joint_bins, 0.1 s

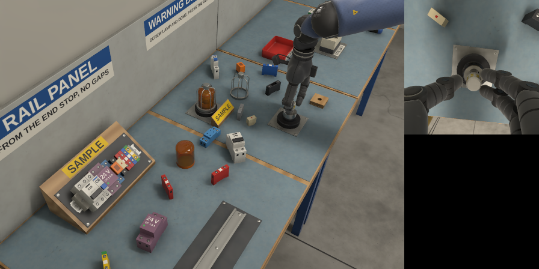R joints 151 13 -147 104 -40 49 -127, 741 -109 84, 0 1 -100, 50 -87 -1, 27, tips 0 -26 177, 15 24 178, -15 24 178. Torso joints 397. Base. Camera 53 638 903, 61 -37 -70, -51 -86 0

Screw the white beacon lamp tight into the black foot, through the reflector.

127 130 131 128 123 126 97 27 128 131 128 128 125 128 128 125 128 128 128 128 128
